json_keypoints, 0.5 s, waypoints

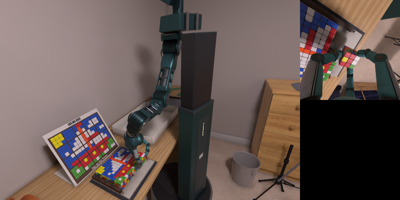R -69 426 881, -13 -17 -98, -93 -32 18, 44, tips 0 -30 152, 26 15 152, -27 16 152. Base. Camera -584 768 1443, 71 -60 -38, -66 -75 -7
{"arm": {"points": [-53.7, 446.5, 997.9, -39.0, 436.3, 875.0, -99.0, 416.0, 886.3], "thumb": [0.0, -29.7, 151.7], "index": [25.9, 15.0, 151.9], "middle": [-27.5, 15.9, 151.7]}, "base": [0.0, 0.0, 0.000]}

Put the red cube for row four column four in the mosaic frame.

{"arm": {"points": [-52.5, 443.5, 983.3, -44.4, 431.1, 861.6, -90.8, 415.0, 870.5], "thumb": [0.0, -19.9, 148.4], "index": [8.9, 10.0, 145.9], "middle": [-10.5, 7.4, 144.8]}}
